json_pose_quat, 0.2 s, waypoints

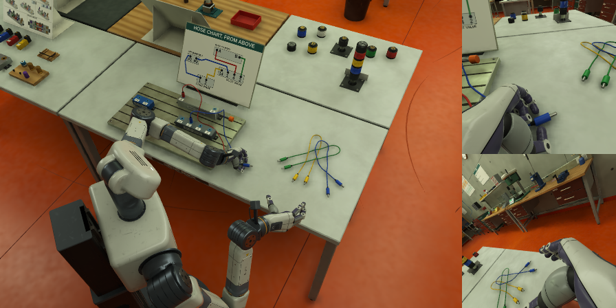R 519 -82 235, 58 72 -38, 76 -65 -6, 96, tips 15 -12 123, 21 106 124, 4 106 125, -13 107 122, -28 104 102. L 540 269 2, 38 -35 -86, -67 -74 0, 13, tips 18 -27 106, 18 -66 108, 6 -44 74, -10 -40 66, -21 -39 59. Base. Camera 91 -665 1400, 24 57 -78, 90 -42 -4
{"right": {"position": [0.519, -0.082, 0.235], "rotation": [0.253, -0.762, -0.334, -0.494], "gripper": 0.096, "thumb": [0.015, -0.012, 0.123], "index": [0.021, 0.106, 0.124], "middle": [0.004, 0.106, 0.125], "ring": [-0.013, 0.107, 0.122], "little": [-0.028, 0.104, 0.102]}, "left": {"position": [0.540, 0.269, 0.002], "rotation": [0.098, 0.899, -0.346, 0.248], "gripper": 0.013, "thumb": [0.018, -0.027, 0.106], "index": [0.018, -0.066, 0.108], "middle": [0.006, -0.044, 0.074], "ring": [-0.010, -0.040, 0.066], "little": [-0.021, -0.039, 0.059]}, "base": [0.000, 0.000, 0.000]}

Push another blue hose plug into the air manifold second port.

{"left": {"position": [0.541, 0.267, -0.005], "rotation": [0.098, 0.899, -0.346, 0.249]}}
